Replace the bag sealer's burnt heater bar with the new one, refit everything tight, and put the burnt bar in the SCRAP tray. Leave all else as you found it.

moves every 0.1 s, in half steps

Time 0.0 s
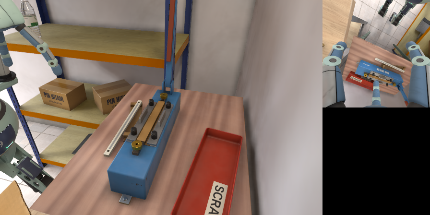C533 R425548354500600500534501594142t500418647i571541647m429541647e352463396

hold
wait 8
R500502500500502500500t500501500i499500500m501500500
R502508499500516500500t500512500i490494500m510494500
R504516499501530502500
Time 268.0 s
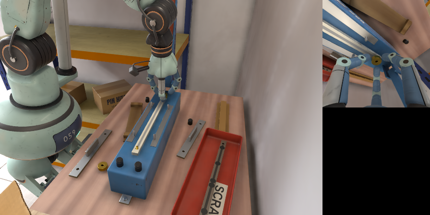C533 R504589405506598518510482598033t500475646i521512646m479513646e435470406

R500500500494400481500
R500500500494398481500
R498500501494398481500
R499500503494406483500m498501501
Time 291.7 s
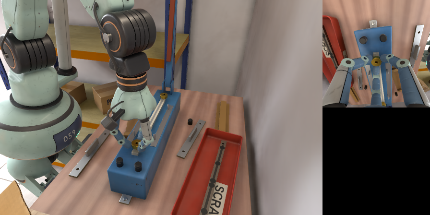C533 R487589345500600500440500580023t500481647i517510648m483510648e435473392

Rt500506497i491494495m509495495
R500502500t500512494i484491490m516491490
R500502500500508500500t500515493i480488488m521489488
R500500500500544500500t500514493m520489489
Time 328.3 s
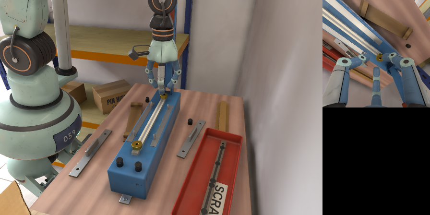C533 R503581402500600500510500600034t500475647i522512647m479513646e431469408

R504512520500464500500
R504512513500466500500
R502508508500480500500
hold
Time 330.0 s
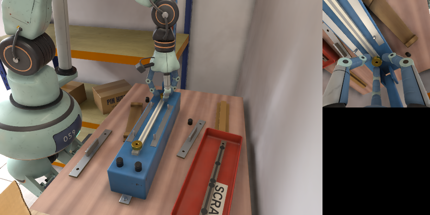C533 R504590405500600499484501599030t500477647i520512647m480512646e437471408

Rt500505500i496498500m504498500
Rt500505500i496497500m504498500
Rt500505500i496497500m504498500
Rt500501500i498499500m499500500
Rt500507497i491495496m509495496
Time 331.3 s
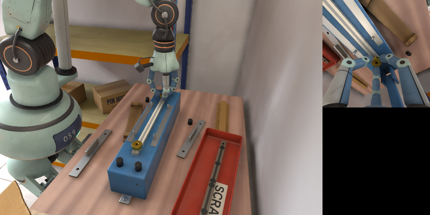C533 R504590405500600499488501599020t500483646i516508646m483509646e437471408

R500498500500536500500
R500498500500534500500i483494491
R500498500500522500500
Rm514488492
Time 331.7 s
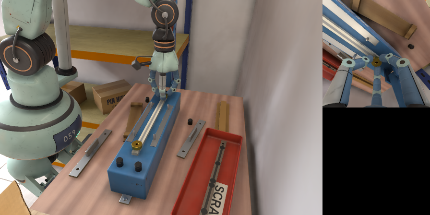C533 R504590405500600499511501599020t500483646i516507646m485512646e437471408

Rt500513493i481494490m515486490
Rt500515492i478493488m517485488
Rt500517491i476492486m519484487
hold
Rm519483487
R501496502i476492486
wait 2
R500498500500516500500
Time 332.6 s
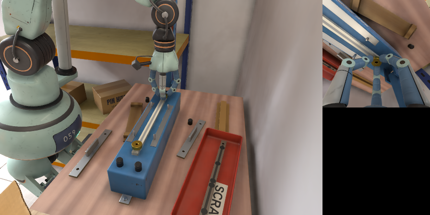C533 R504590405500600499512501599019t500483646i516508646m485510646e437471408

R500498500500532500500
R500496500500536500500i476493486m518483487
R500498500500532500500
R500498500500520500500
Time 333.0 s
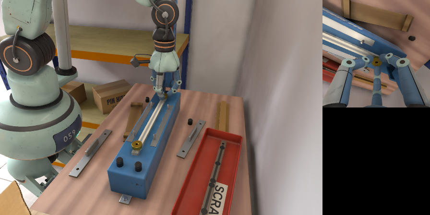C533 R504590405500600499535501594019t500483646i516506646m486512646e437471408

Ri474495486m516480487
hold
Ri474496486m516479487
R501498502502504499500t500519489i471495483m519477484
R501498502502514499500t500522488i468493481m522475481
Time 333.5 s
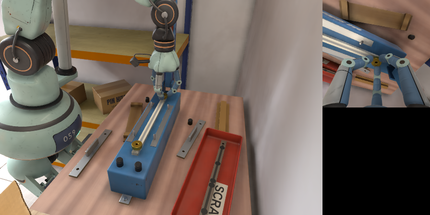C533 R504589405500600500537500593019t500483646i516507646m485512646e437471408

R502498499500524500500t500523487i468493480m523475480
R504498499500534500500i469494481
R504498499500538500500m523474479
R504498499500526500500i469496482m522472480
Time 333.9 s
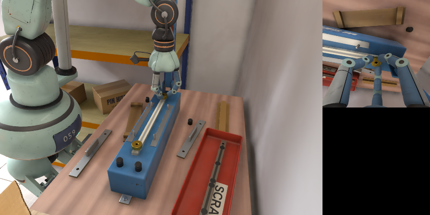C533 R504589406500600500557500582019t500483646i515504645m486514646e437471408

hold
Ri469498482m521470479
hold
R503504497t500517491i477496488m518478485
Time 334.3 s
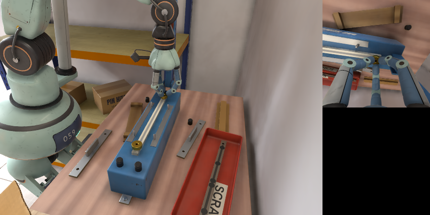C533 R504588406500600500559500581012t500487644i510509644m486507645e436471408

Rt500502499i495495498m506498498
Rt500495502i504498501m498505502
Rt500493502i506499501m496506502
Rt500490502i507500501m494508502
Rt500488503i511502502m493506501
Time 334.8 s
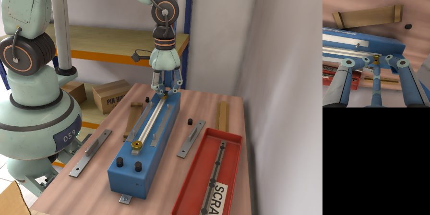C533 R505588406500600500559500580020t500483645i514509644m483512646e436471408

Rt500489502i511503502m496501500
Rt500496501i508504502
Ri502502501m499498500
Rt500502499i499501500m499499500
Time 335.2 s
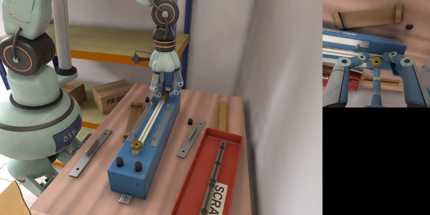C533 R504589405500600500559500580036t500474647i524512647m479513646e437471408

Ri497500500
Rt500501500
Ri499500500
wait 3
R500502500
hold
hold
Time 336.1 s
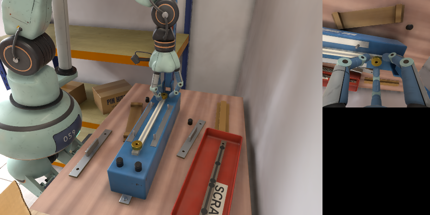C533 R504590405500600500559500581034t500475647i522512647m479513646e437471408

hold
R500480500
R500460500
R500454500
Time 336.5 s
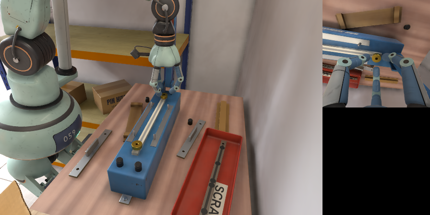C533 R504584405500600500559500580034t500475647i522512647m479513646e435470408

R500458500
R500474500
hold
hold
hold
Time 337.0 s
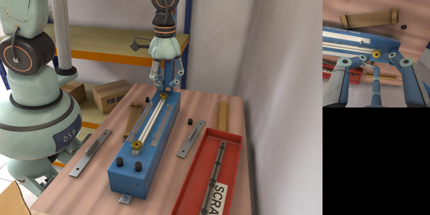C533 R504579405500600500559500580034t500475647i522512647m479513646e431469409

Rt500497501i502502501m497501501
Rt500483504i514509504m485508504
Rt500466504i532519504m468518504
Rt500453500i542524500m458524500
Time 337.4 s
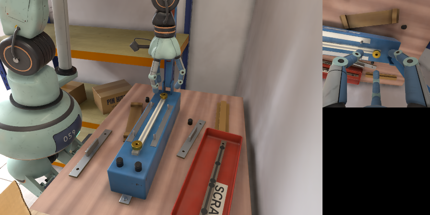C533 R504580405500600500559500580085t500449652i543525652m457525652e432469409

Rt500464497i535520496m465520496
Rt500477495
hold
hold
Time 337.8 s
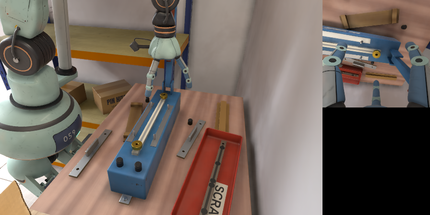C533 R504580405500600500559500580142t500418647i570541647m430540647e432469409

hold
Rt500504500i497498499m504498499
Rt500515502i489494502m511494502
Rt500528506i474485506m526485506
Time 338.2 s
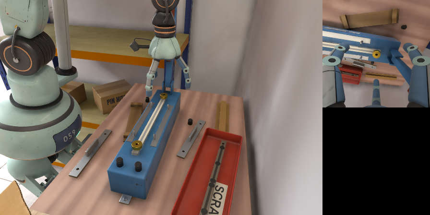C533 R504580405500600500559500580129t500428648i563537648m437536648e432469409

Rt500528504i473484504m527484504
Rt500522501i478487501m522487501
Rt500514499i487492498m514492498
Rt500511497i490494497m510494497
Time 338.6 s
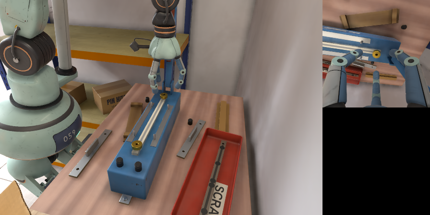C533 R504580405500600500559500580069t500456651i537521650m464521650e432469409

Rt500511496i491495496m508495496
Rt500508496
hold
hold
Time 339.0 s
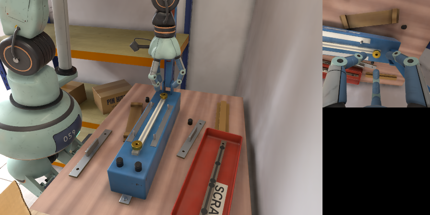C533 R504580405500600500559500580052t500466647i530517647m470517647e432469409

R496488480500508500500t500497494i498499486m502499486
R493478460500518500500t500501489
R505484439500526500500t500503488i498499489m502499489
R526494426500532500500t500505492i500500496
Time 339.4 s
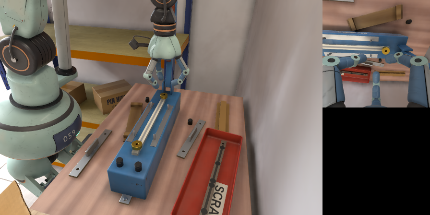C533 R504576397500600500568500573046t500467636i526515634m474515634e430468407

R560500440500534500500t500505498i497498498m503499498
R587500463498534501500t500508499i486492492m514492492
R600500490498536501500t500498500i499500500m501500500
R600500511499536498500t500505496i494497498m506496498
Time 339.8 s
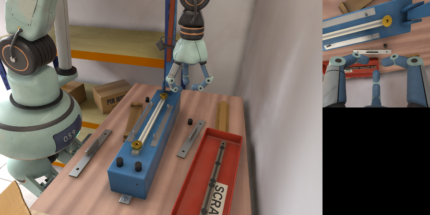C533 R523576389499600500587501549033t500472633i520512630m480511630e444475404

R598500529499534498500t500497499i507504504m493504504
R594500543499534498500
R593502552499536498500
R591504552499536498500
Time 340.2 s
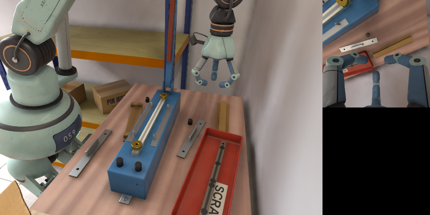C533 R544577398499600499597501524041t500471632i525514633m475514633e460485405

R588516549499536498500
R579534543501534497500
R557562532502534499500
R531586517500536500500
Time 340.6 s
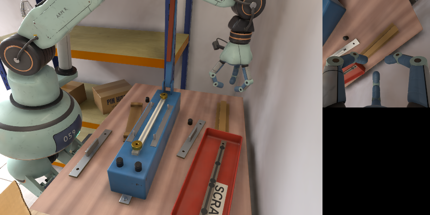C533 R559587406499600500600501498042t500471633i525515633m475514633e474500409

R513598506499536498500
R505596503501532497500
R500580500501526497500
R499560498499520498500
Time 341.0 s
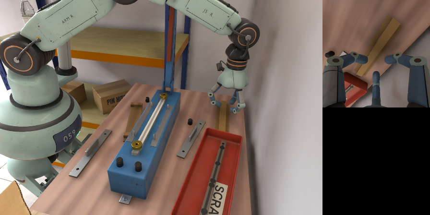C533 R560605406500600500597500476042t500471633i525515633m475514633e479508409

R499534498499512498500
R500510500500504500500
hold
hold
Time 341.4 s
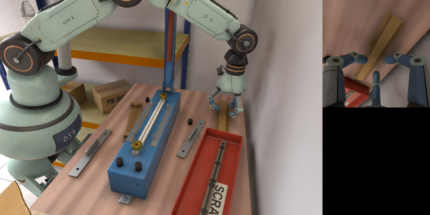C533 R560608406500600500596500472042t500471633i525515633m475514633e480510409

R499516498
R497532499
R499534498
R499524498
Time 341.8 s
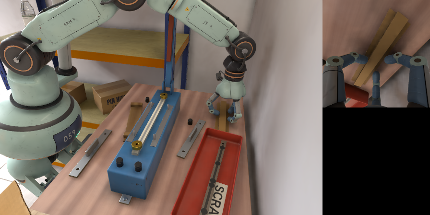C533 R560614406500600500596500473042t500471633i525515633m475514633e481512409

R500514500
hold
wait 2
Rt500506500i496497500m505497500
R498500501
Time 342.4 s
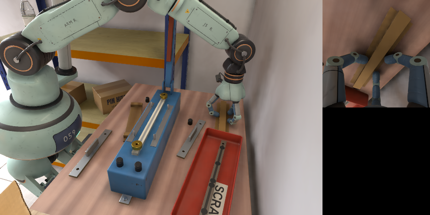C533 R560615406500600500596500473040t500472633i524514633m476514633e482513409

Rt500505500i495497500
Rt500503500i495498500m505497500
Rt500498500i499500500m505497500
hold
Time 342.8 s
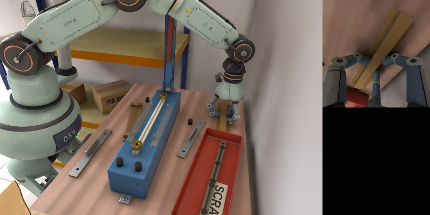C533 R559615406500600500596500473030t500476633i520512633m481511633e482512409

R500500500t500501499i498498499m501499499
Rt500505498i495496497m502498497
Rt500507497i492495496m504497496
Ri495496497
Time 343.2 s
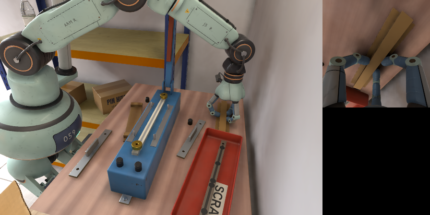C533 R559615406500600500596500473027t500476632i517511632m483510632e482512409

Ri496496498m504496498
hold
hold
hold
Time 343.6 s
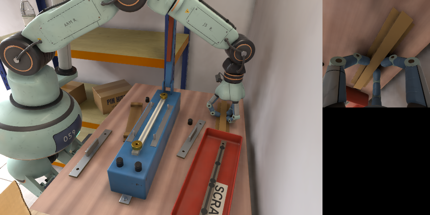C533 R559615406500600500596500473025t500476632i515510632m484510632e482512409

R500490500
R500480500i498495498m502495498
R496464501
R490452501
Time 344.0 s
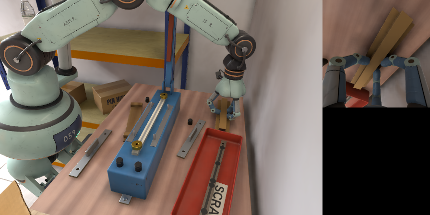C533 R559611406500600500596500473025t500476632i515510632m484510632e480510409

R469446495
R444450485500498500500
R430456466
R424464453500498500500
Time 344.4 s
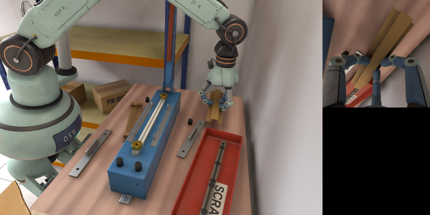C533 R551601404500600499596499474024t500476632i515510632m485510632e471497407

R424470447i500495498m500495498
R425472445i497497497m503497497
R425470445501498502500
R425470445
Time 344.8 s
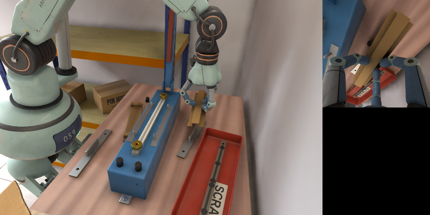C533 R532593391501600500597499475022t500476633i514509630m486509630e458484403

R424470447
R422470450
R419470453
R416476456
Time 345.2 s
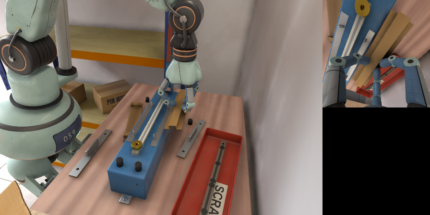C533 R514587380501600500597499475022t500476633i513510630m487510630e444475401

R422494467499502503500
R431510476499504503500
R447520486
R466522492498502501500
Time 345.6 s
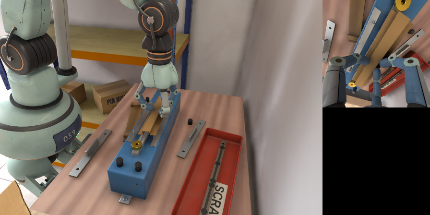C533 R499588375500600500596500473022t500476633i513510630m487510630e435471401

R483514499
hold
hold
hold
